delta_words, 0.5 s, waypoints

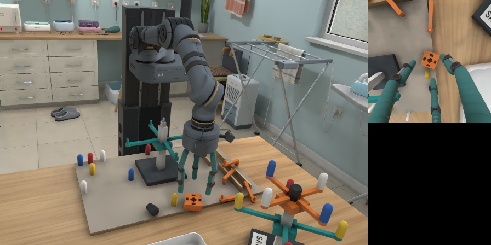R 82 560 754, 0 100 1, 85 1 -52, 78. Base. Camera 1467, 4 43 90, 100 -9 0

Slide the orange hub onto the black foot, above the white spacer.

R right 2 down 58 near 5 tipnear 1 B500500500
